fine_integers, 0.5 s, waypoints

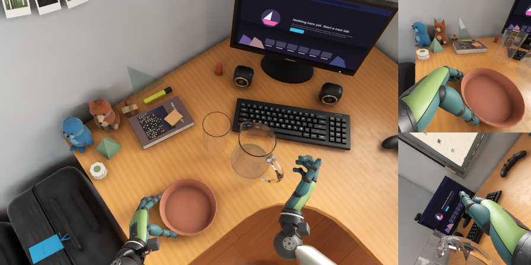R 473 -50 152, 96 23 15, 23 -97 -2, 0, tips 65 95 80, 23 81 105, 5 84 111, -14 79 105, -32 68 91. L 409 312 31, 24 -64 -73, -95 -31 -3, 96, tips 14 13 123, 21 -106 124, 4 -106 125, -12 -106 122, -28 -104 102. Camera 177 246 981, 45 -7 -89, -17 -99 -1
47304,-5035,15243,-19217,-2054,-22271,0,6457,9528,8003,2277,8056,10513,464,8405,11114,-1361,7874,10544,-3211,6833,9084,40878,31230,3093,20927,-15377,8533,9600,1436,1306,12267,2103,-10583,12417,400,-10620,12530,-1245,-10648,12199,-2814,-10438,10222

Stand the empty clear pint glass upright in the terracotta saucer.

47304,-5040,15244,-19212,-2063,-22271,0,6433,9608,7946,2274,8044,10509,462,8393,11110,-1363,7876,10539,-3217,6821,9080,41584,30467,3090,20949,-15376,8532,9600,1621,1204,12367,2112,-10563,12425,400,-10616,12531,-1257,-10692,12153,-2816,-10435,10223
